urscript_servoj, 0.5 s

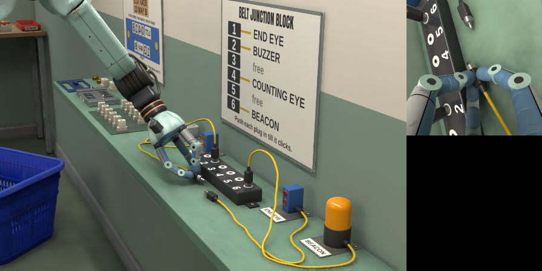R joints -10 43 91 -68 45 -56, 600 -53 29, 32 -59 -74, -36 65 -67, 8, tips 0 -8 144, 13 5 145, -13 5 145. Torso joints 266. Base. Camera 36 -1196 509, 44 85 -30, 89 -46 0
servoj([-0.1723, 0.7482, 1.5934, -1.1800, 0.7867, -0.9731])
rq_move(241)
set_thumb([0.000, -0.008, 0.144])
set_index([0.013, 0.005, 0.145])
set_middle([-0.013, 0.005, 0.145])
set_torso([0.266])
set_base([0.000, 0.000, 0.0000])

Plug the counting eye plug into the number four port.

servoj([-0.1063, 0.6653, 1.6042, -0.9658, 0.6876, -0.8834])
rq_move(255)
set_thumb([0.000, 0.000, 0.139])
set_index([-0.010, -0.003, 0.131])
set_middle([0.008, -0.002, 0.131])
